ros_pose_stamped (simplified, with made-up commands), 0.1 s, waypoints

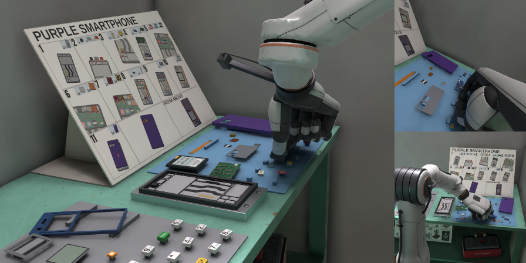R 561 -191 763, 18 -8 -98, -7 -100 7, 0, tips 24 54 155, 26 79 157, 9 63 95, -14 58 85, -30 58 77. Base. Camera 281 654 1098, 47 -83 -30, -88 -47 -5
pose: {position: {x: 0.5607, y: -0.1906, z: 0.7633}, orientation: {x: 0.995, y: -0.030, z: 0.092, w: 0.039}}
gripper: {position: 0.0000}
thumb: {thumb_x: 0.0242, thumb_y: 0.0540, thumb_z: 0.1547}
index: {index_x: 0.0264, index_y: 0.0789, index_z: 0.1566}
middle: {middle_x: 0.0091, middle_y: 0.0626, middle_z: 0.0953}
ring: {ring_x: -0.0139, ring_y: 0.0584, ring_z: 0.0854}
little: {little_x: -0.0304, little_y: 0.0576, little_z: 0.0773}
base: {forward: 0.0000, left: 0.0000, turn_left: 0.000}

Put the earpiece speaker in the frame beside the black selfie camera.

pose: {position: {x: 0.5625, y: -0.1894, z: 0.7779}, orientation: {x: 0.995, y: -0.026, z: 0.091, w: 0.040}}
thumb: {thumb_x: 0.0251, thumb_y: 0.0569, thumb_z: 0.1534}
index: {index_x: 0.0267, index_y: 0.0767, index_z: 0.1555}
middle: {middle_x: 0.0091, middle_y: 0.0617, middle_z: 0.0965}
ring: {ring_x: -0.0141, ring_y: 0.0584, ring_z: 0.0856}
little: {little_x: -0.0293, little_y: 0.0567, little_z: 0.0775}
base: {forward: 0.0000, left: 0.0005, turn_left: 0.000}
